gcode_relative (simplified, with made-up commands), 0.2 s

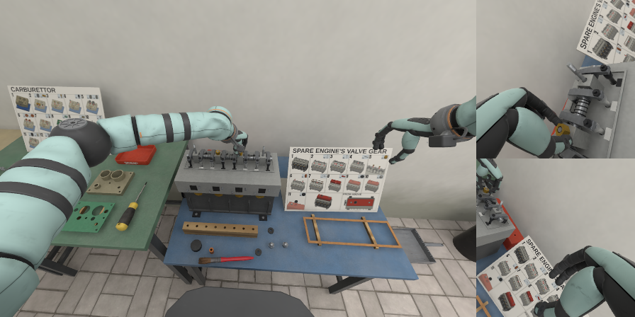R 427 -330 1168, 0 0 -100, 98 21 0, 36, tips 12 15 104, 18 64 106, 3 63 105. L 575 26 1008, -1 1 -100, -86 51 1, 8, tips 13 -26 104, 13 -55 105, 6 -38 53. Base. Head 3 43. Camera 97 4 1469, 69 4 -72, 6 -100 0

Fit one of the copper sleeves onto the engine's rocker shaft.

T1 G91 G1 X0.1 Y-0.5 Z-0.2 A0.0 B0.0 C0.0 S35.6
T2 G91 G1 X0.5 Y-0.2 Z0.5 A-0.2 B0.0 C23.6 S7.1
T2 M100 (index) -0.1 -1.1 0.1
T2 M100 (middle) 0.0 0.0 1.8
